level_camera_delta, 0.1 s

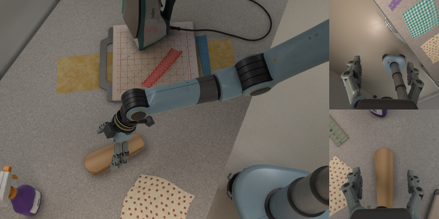R -181 971 318, -44 86 -25, -47 2 88, 104. L 92 833 -194, 0 100 0, -36 0 93, 104. Camera 1054, -1 91 42, 100 1 0

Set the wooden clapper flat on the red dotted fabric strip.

R500506500500500501500 L501499500
